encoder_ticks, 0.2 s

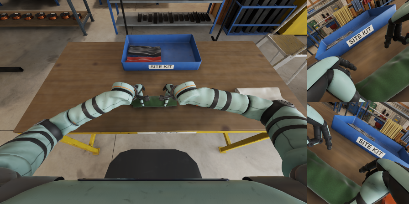R joints 49 43 -63 119 49 -87 114, 435 -58 54, 0 27 -96, 100 0 0, 61, tips 13 -11 103, 13 89 104, 5 37 63. L joints 36 33 -49 118 47 -96 102, 435 51 53, 1 -27 -96, -100 0 -1, 61, tips 13 11 103, 13 -89 103, 5 -36 62. Torso joints 305. Base. Head 0 55. Camera 97 0 559, 52 0 -86, 0 -100 0
2602,2538,1329,3402,2610,1053,3345,61,13,-11,103,13,89,104,5,37,63,2459,2425,1494,3392,2583,959,3208,61,13,11,103,13,-89,103,5,-36,62,305,0,0,2048,2048,2673

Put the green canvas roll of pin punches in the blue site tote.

2599,2540,1328,3405,2609,1054,3345,61,13,-11,104,14,90,105,5,37,63,2456,2425,1492,3392,2581,961,3208,61,13,10,103,13,-89,103,5,-37,63,305,0,0,2048,2048,2673
